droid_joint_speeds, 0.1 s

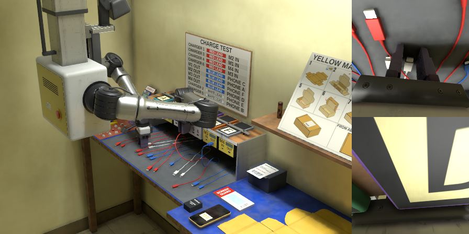R joints 78 28 -92 100 -101 84 73, 497 -83 951, -1 0 -100, 1 -100 0, 15. L joints 83 28 -123 114 -113 61 -101, 385 107 836, 0 0 -100, 27 96 0, 27. Torso joints 378. Camera -680 -1661 1854, 54 75 -39, 81 -58 0

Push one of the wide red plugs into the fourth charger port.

[0.01, -0.01, 0.00, -0.03, 0.00, 0.00, -0.02, 1.00, 0.01, -0.06, 0.05, -0.21, 0.14, -0.03, -0.19, 0.71, 0.000]
